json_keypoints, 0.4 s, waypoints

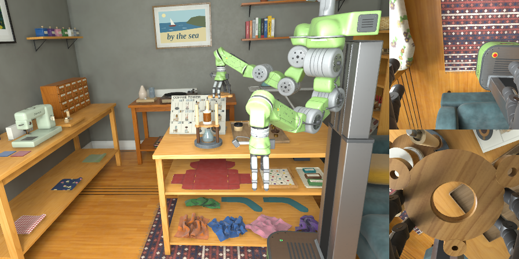R 499 -468 323, -1 0 -100, -51 -86 0, 111, tips 19 -65 148, 18 63 147, -18 57 148, -18 -57 148. L 326 475 218, 1 0 -100, 0 -100 0, 126, tips 18 74 147, 18 -74 147, -18 -74 147, -18 74 147. Base. Camera 393 1386 685, 15 -94 -31, -99 -14 -5
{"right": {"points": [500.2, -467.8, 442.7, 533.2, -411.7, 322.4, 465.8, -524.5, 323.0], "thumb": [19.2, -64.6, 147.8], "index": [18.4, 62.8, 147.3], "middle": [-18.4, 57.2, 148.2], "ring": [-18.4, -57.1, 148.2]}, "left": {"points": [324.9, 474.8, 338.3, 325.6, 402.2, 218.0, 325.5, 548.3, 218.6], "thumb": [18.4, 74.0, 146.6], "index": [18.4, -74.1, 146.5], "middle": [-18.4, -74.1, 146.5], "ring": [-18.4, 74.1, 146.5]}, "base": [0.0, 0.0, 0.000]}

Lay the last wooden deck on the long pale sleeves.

{"right": {"points": [567.1, -413.6, 463.6, 594.2, -361.9, 343.7, 540.3, -465.0, 343.5], "thumb": [18.5, -32.7, 149.3], "index": [19.4, 13.8, 145.3], "middle": [-17.4, 16.2, 146.2], "ring": [-17.4, -16.1, 145.2]}, "left": {"points": [324.6, 474.9, 338.4, 325.3, 402.3, 218.1, 325.2, 548.4, 218.7]}}
